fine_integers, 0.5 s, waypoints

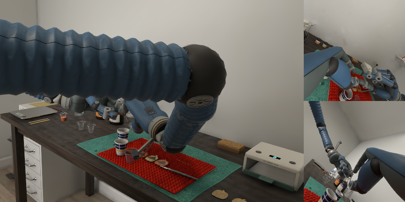R 764 -13 939, 44 76 -47, 0 52 85, 23, tips 26 41 198, 28 107 199, 11 72 101, -18 69 90. L 768 64 938, -1 -97 -26, -100 1 0, 6, tips 26 -52 198, 29 -98 200, 11 -70 120, -18 -64 106. Camera -22 -790 1288, 74 63 -24, 65 -75 6
76390,-1343,93934,3142,23804,13279,2251,2625,4087,19772,2805,10703,19909,1102,7152,10136,-1847,6861,9048,76801,6416,93754,13945,-14031,10672,618,2640,-5171,19818,2880,-9790,20024,1102,-6968,11992,-1827,-6443,10645

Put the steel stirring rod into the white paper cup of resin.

76191,-1285,93896,3139,23715,13599,728,2748,5174,19538,2910,9855,19730,1104,7154,10126,-1843,6777,9081,76918,6304,93746,13962,-14035,10734,601,2629,-5170,19745,2894,-9782,20021,1089,-6999,11950,-1834,-6430,10694
